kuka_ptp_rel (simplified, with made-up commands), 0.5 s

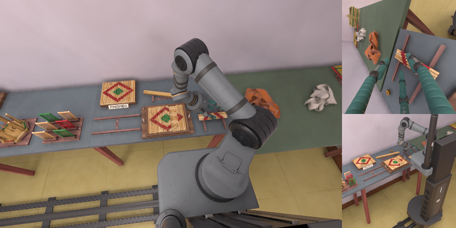R joints 43 -78 65 114 -68 56 13, 430 -142 78, -1 -74 -68, -87 34 -36, 58. Torso joints 780. Base. Head -6 61. Camera 5 161 861, 48 -5 -87, -11 -99 0

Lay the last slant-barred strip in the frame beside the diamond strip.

PTP_REL {A1 0.51, A2 -0.06, A3 1.87, A4 -1.07, A5 -0.88, A6 -0.55, A7 1.32}
